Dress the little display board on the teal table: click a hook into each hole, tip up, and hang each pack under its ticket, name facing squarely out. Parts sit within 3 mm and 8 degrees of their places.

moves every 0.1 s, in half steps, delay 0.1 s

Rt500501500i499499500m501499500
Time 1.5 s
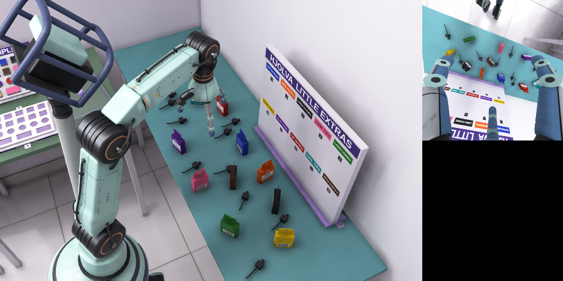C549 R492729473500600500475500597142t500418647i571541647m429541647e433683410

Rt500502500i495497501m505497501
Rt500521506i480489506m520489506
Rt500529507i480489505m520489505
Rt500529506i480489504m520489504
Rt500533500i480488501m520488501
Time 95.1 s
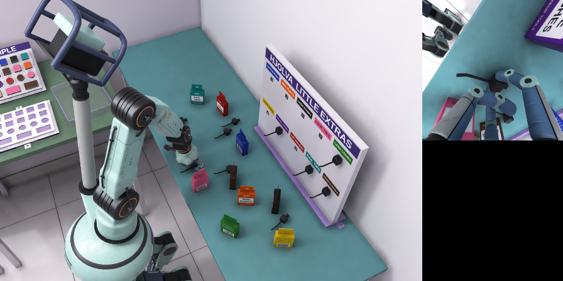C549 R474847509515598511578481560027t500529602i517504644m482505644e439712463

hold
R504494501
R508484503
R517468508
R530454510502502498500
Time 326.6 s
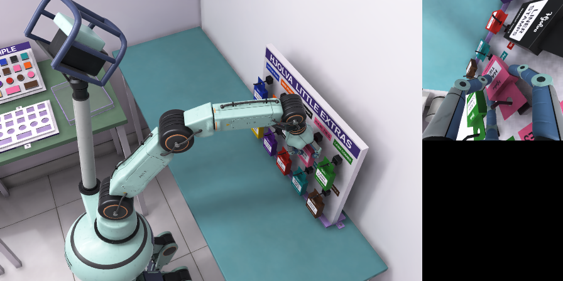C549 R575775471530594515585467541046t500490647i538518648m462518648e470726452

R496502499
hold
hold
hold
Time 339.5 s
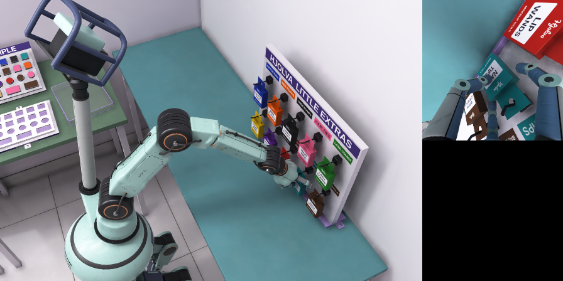C549 R574823471548585520574448542063t500490647i548527647m452527647e469725452

R482484490
R472474488
R465466483
R450450475
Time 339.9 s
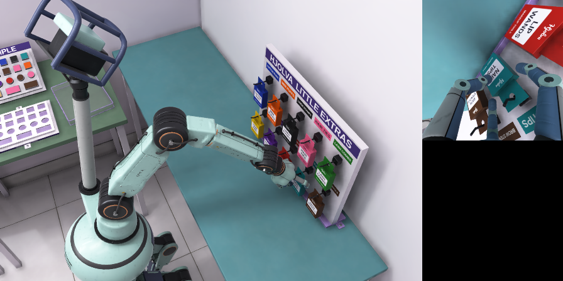C549 R571820469548585520574448542063t500490647i548527647m452527647e465722452

R439434471
R426426466
R419428461
R418436462
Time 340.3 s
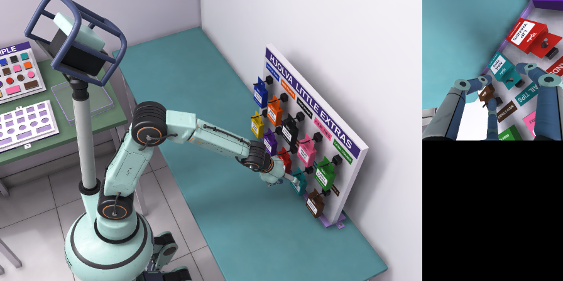C549 R558807463548585520574448542063t500490647i548527647m452527647e450713449

R424450465
R443468472
R465482483
R485492492
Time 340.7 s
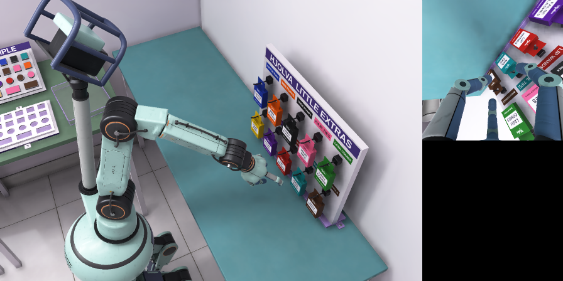C549 R544796456549585520574448542063t500490647i548527647m452527647e432708448

hold
hold
Rt500489500i511507500m489506500
Rt500488499i507505501m493504501
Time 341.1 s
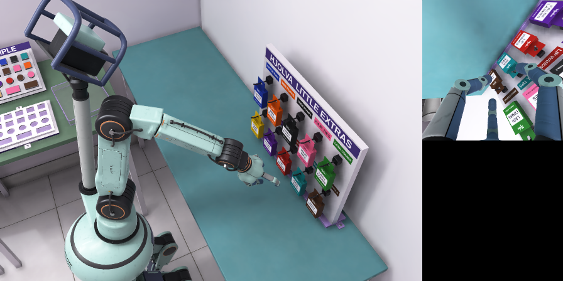C549 R541794455548585520574448542063t500490647i548527647m452527647e430707448

Rt500479504i507504501m494504501
Rt500472505i505503501m495503501
Rt500472503i506503500m495503500
Rt500471500i506504500m494503500
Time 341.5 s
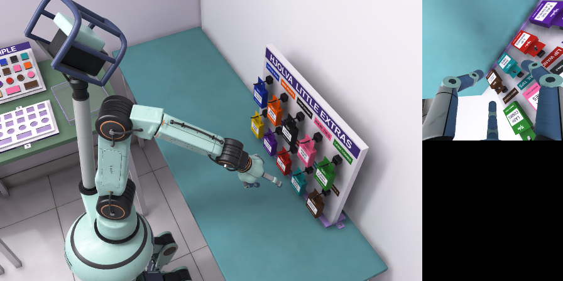C549 R541794455548585520574448542093t500467650i557533648m444532648e430707448

Rt500475498i506504500m494504500
Rt500482499i506504500m495503500
Rt500487499i506504499m495503500
Rt500491499i506503499m494503499
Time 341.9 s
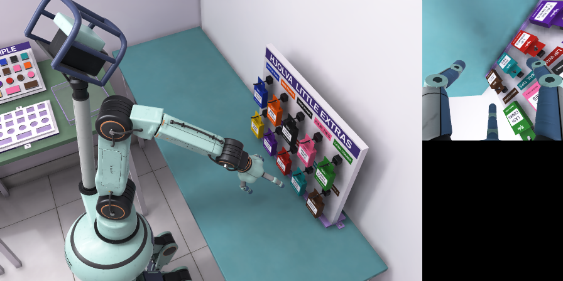C549 R541794455548585520574448542127t500434650i565538648m436537648e430707448

Rt500491498i504502499m494503499
Rt500491498
Rt500493498
hold
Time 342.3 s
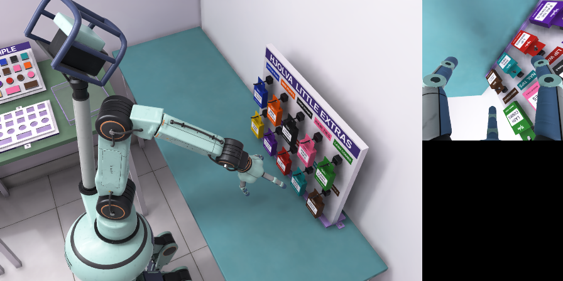C549 R541794455548585520574448542142t500422648i571541647m429541647e430707448

hold
hold
Rt500499500
hold
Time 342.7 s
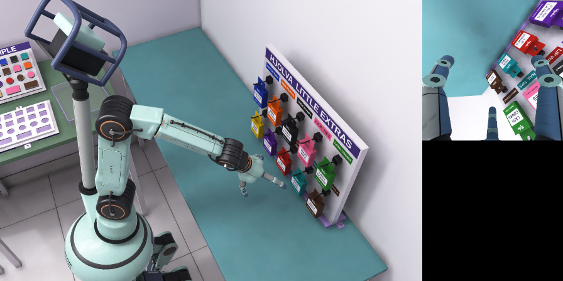C549 R541794455548585520574448542142t500419647i571541647m429541647e430707448

hold
hold
hold
hold
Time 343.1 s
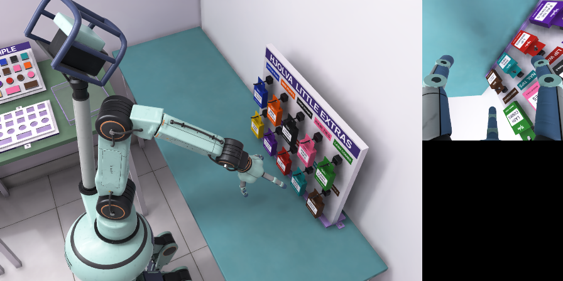C549 R541794455548585520574448542142t500418647i571541647m429541647e430707448

hold
hold
hold
hold
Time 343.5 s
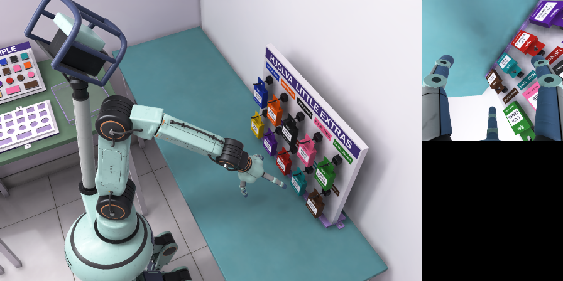C549 R541794455548585520574448542142t500418647i571541647m429541647e430707448

done
